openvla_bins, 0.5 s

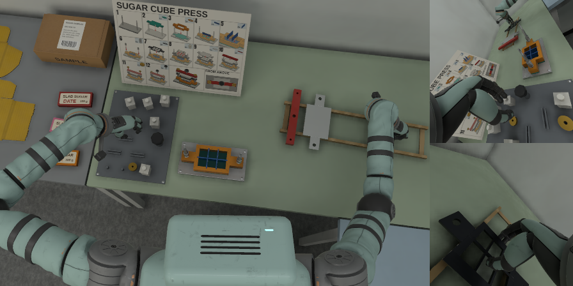R 579 -32 1280, 0 29 96, 98 18 -6, 39, tips 13 12 104, 17 63 105, 3 64 105. L -251 -30 1151, 0 29 96, -84 52 -16, 24, tips 13 -21 104, 19 -58 105, 5 -57 105. Base. Camera 1234, 0 -29 -96

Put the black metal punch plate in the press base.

129 127 126 128 128 128 76 128 128 128 128 128 128 128 128 128 128 128 128 128 128 128 77 128 128 128 128 128 128 128 128 128 128 128 128
